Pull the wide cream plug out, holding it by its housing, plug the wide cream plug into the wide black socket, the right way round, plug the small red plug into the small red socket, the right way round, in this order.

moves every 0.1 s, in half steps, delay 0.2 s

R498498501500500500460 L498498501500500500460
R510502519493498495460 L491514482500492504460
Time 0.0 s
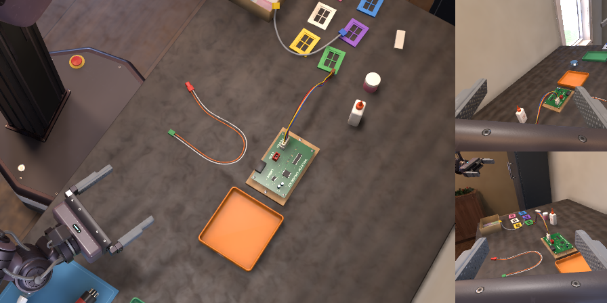C568 R455821359576512564564508423110e340801363 L530800486516513402407535490110e448798589

R530506545484492486460 L482538453503482510460
R542508559478490480500 L474554434505474513500
R546510562476490481460 L474554430504472516500
R546510562475490482460 L474556430504472516460
R544510563474490480460 L473556431504472516460
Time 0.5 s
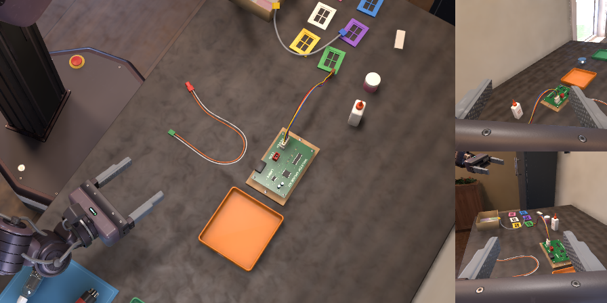C568 R463823369573512567568491427073e342801361 L526809474529517406407527477090e446804587

R545510564475490479460 L473556431504472516472
R545510564476490481464 L474556433504472516500
R546510562476490481500e548502479 L474558433504472516500e492578434
R544510563475490479500e552516486 L473558431504472516500e485582424
R544510563474490480500e554528492 L471556432506472515500e481576417
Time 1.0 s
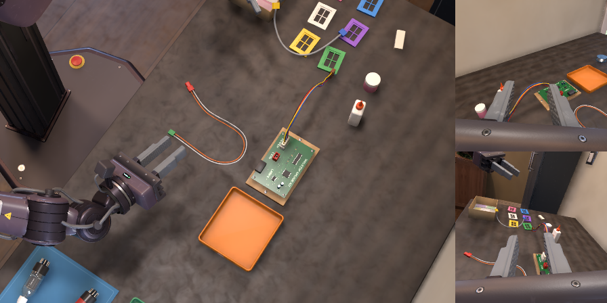C568 R476826386568515571571463440030e351799355 L519825455549527417413515453042e446818578

R544512563474490480500 L472556434506472515500e477570413
R531508547481492485500 L472556434504474516500e483558412
R514502522 L471556432504474516500e512536419
L469558433504472516500e544518420
L470558434504472516500e563506415
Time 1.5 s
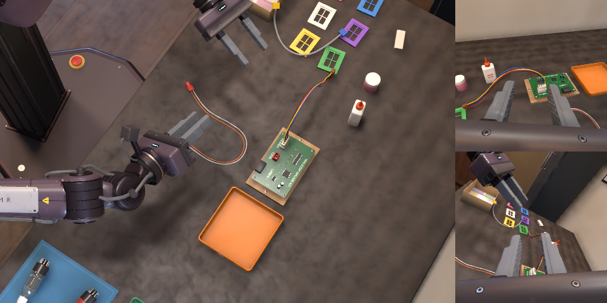C568 R487829400565519574567441456024e364806353 L512841435563539433426504433042e441838555

L478542455504480512500e550502431
L489516483e522500468
hold
hold
L500498504
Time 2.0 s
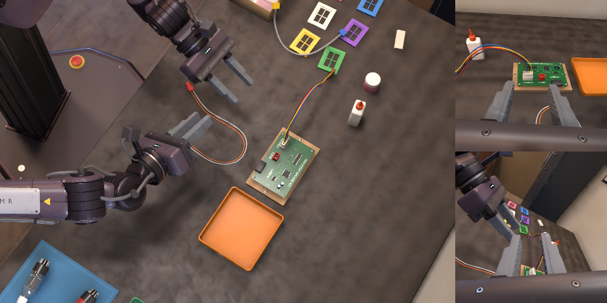C568 R487829400565519574568441456024e364806353 L507852423569547446438500421042e452840538

hold
R499500503 L500500500500498500500
R499510503e504512500 L498510501e500512496
R497526504e504528500 L497526504e500528500
R497540504e504540500 L499540503e499540503
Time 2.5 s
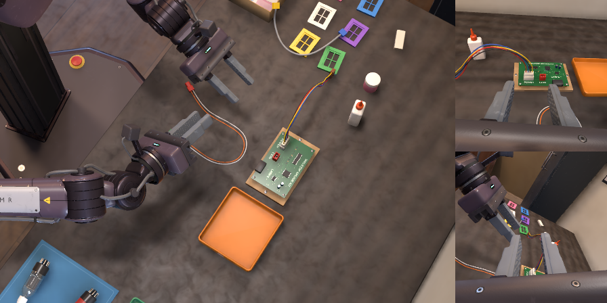C568 R487829400565519574567441456024e364806353 L507852423570547446439500421042e452840538

R499546503e504544500 L499546503e498542501
R499546503e505544502 L499546503e498540501
R499540503e504542500 L499540503e500538500
R498530501e504538498 L499530503e502538499
R498516501e502530499 L498516501e503532496
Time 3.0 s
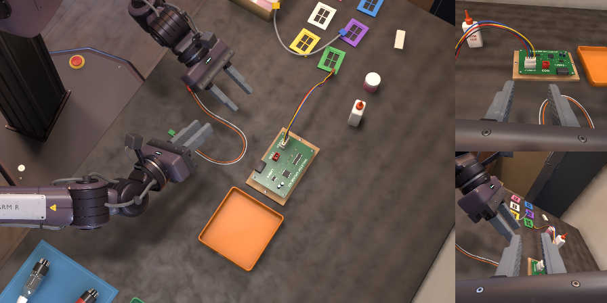C568 R487841400565519574568441456024e365816353 L507864423570547446439500421042e451850538

hold
R497498504
hold
hold
hold
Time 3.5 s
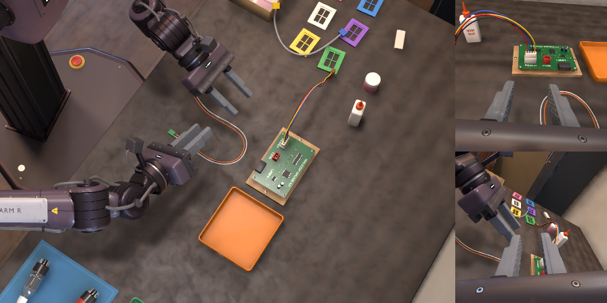C568 R487845400565519574567441456024e364821353 L507867423570547446439500421042e452856538

Le519490506
Le550474514
Le568460514
Le569456511
Le564452509
Le559450505
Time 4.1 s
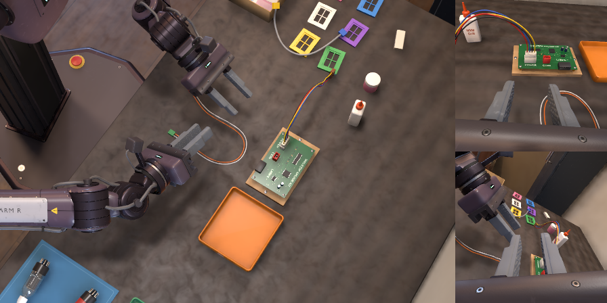C568 R487845400565519574567441456024e364821353 L507867423570547446439500421042e461850540

Le553450502
Le549450499
Le546448498
Le543448496
Le539448493
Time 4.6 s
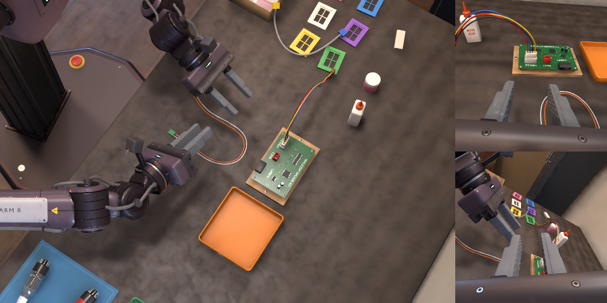C568 R487845400565519574567441456024e364821353 L507867423570547446439500421042e477836540

Le534448491
Le530450489
Le527452486
Le519460490
hold
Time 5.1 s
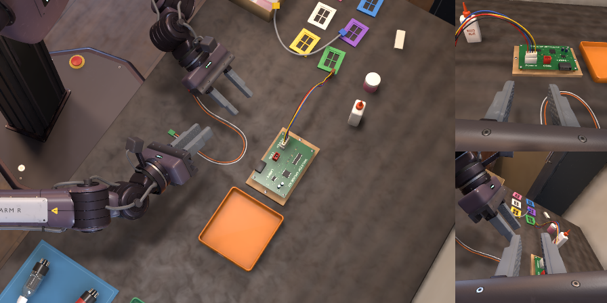C568 R487845400565519574567441456024e364821353 L507867423570547446439500421042e488821538

L497500504
hold
hold
hold
Re505490493
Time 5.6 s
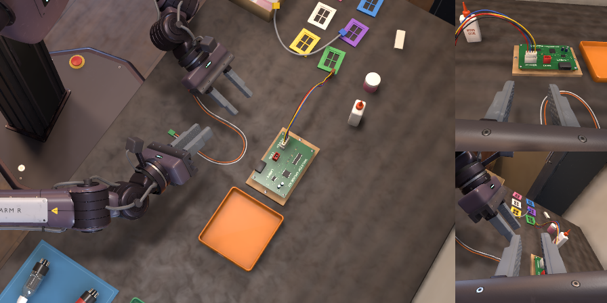C568 R487845400565519574567441456024e364821353 L507867423570547446439500421042e491815536

Re506472486
Re507462483
Re509460482
Re510468485
Re510472488
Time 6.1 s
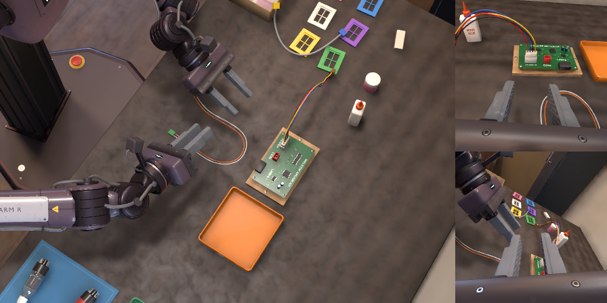C568 R487845400565519574568441456024e365816351 L507868423570547446439500421042e491815536

Re511474490
Re511478492
Re510478493
Re512482493
Re511484494
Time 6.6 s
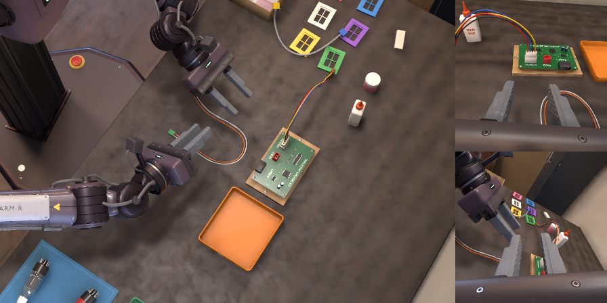C568 R487845400565519574568441456024e366807347 L507868423570547446439500421042e491816536

hold
hold
hold
L510504488506500508494e485532506
L525510478512498519500e470564502
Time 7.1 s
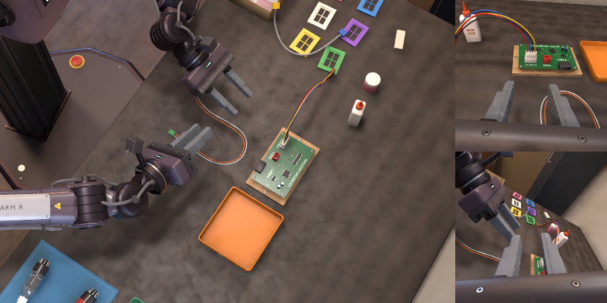C568 R487845400565519574568441456024e367803346 L507868423570547446439500421042e491816536

L534512478517496523500e459582486
L533512481518496525500e454584461
L533512481518496525500e457574439
L534512480518496525500
L534510478518496525500
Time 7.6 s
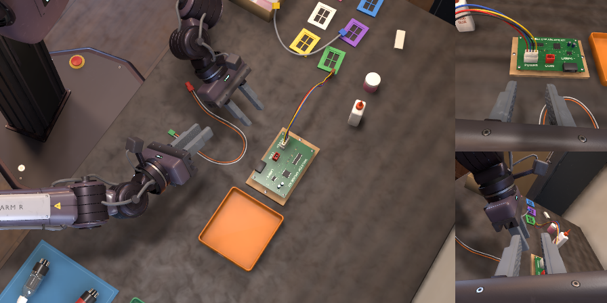C568 R487845400565519574568441456024e367803346 L514871417561566455441499419036e483831533

L532510479518494525500
L532510479518496525500
L529510478517496523500
L518504486512498514500
L504498498505500504500
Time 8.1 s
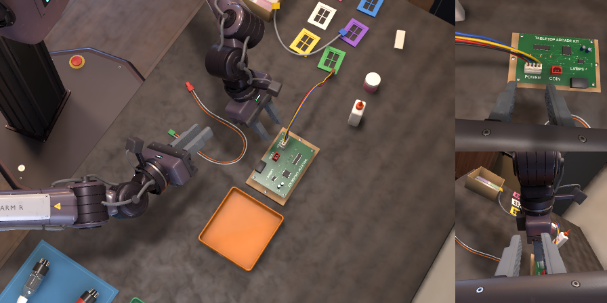C568 R487845400565519574567441456024e367803346 L524875411544585470444499417036e475840509

L499496503
hold
L501498502
L511502494
L525506487500498500500
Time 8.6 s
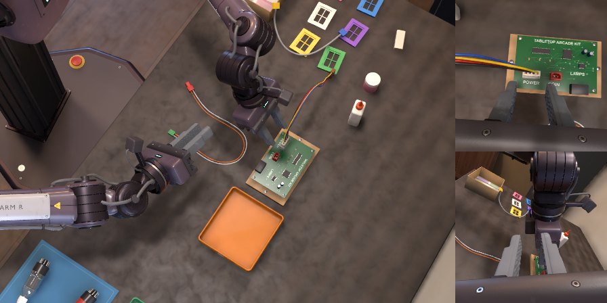C568 R487845400565519574567441456024e367803346 L525875409540588473445500417036e475837501

L527506486
L519508490
L511504494
hold
hold
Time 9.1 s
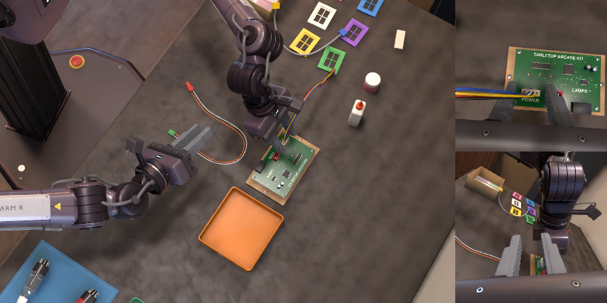C568 R487845400565519574568441456024e367803346 L531877406540588474446500416036e478833498

L497498504500500500464
hold
hold
hold
hold
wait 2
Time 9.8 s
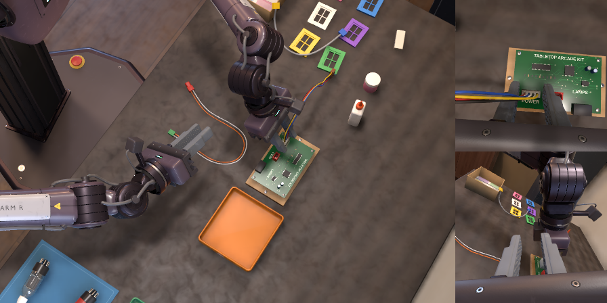C568 R487845400565519574567441456024e367803346 L531877405540588474446500416023e478833498

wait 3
L497496504
hold
hold
L497492506
L497488506
L497486504
L497484504
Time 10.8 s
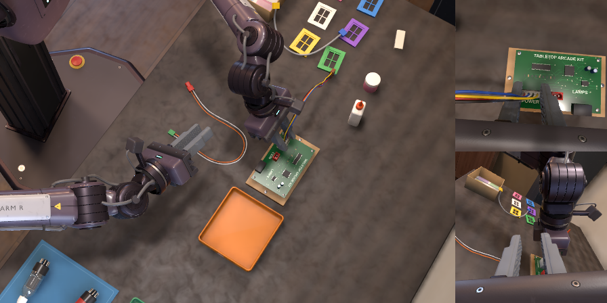C568 R487845400565519574568441456024e367803346 L531877405540588474446500416022e478833498

L497482504
L496480505
hold
L497476504
hold
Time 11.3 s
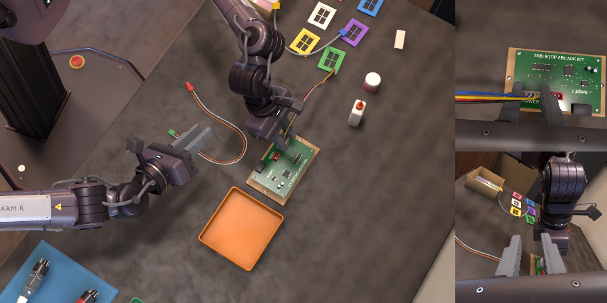C568 R487845400565519574568441456024e367803346 L531877405540588474446500416022e478833498

L497474504
L497472504
L497472504
hold
hold
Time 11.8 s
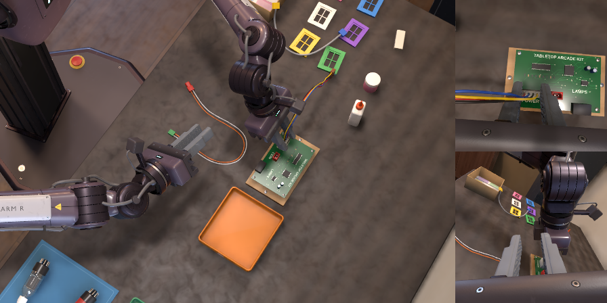C568 R487845400565519574568441456024e367803346 L531877406540588474446500416022e478833498

hold
hold
hold
hold
hold
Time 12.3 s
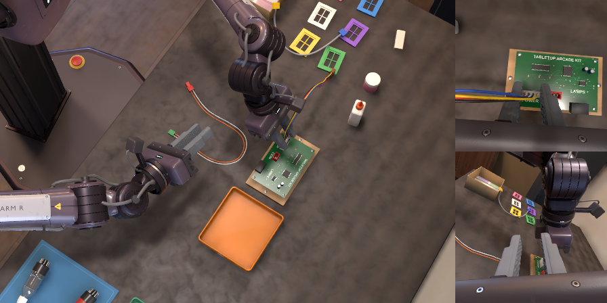C568 R487845400565519574567441456024e367803346 L531874406540588474446500416022e478832498

L501500502
hold
hold
hold
hold
L499486503
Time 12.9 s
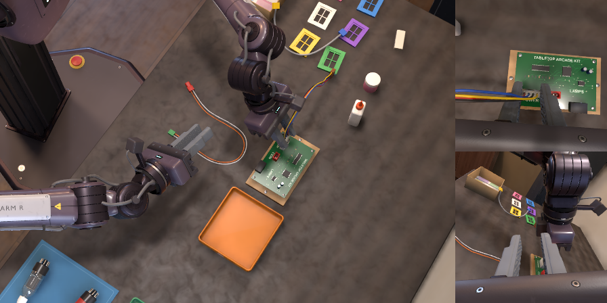C568 R487845400565519574568441456024e367803346 L531874406540588474446500416022e478832497

L498472501
L490456498493500499500
L483450498485500501500e491514505
L477456494476500501500
R503500501501498502500 L470466491471500502500
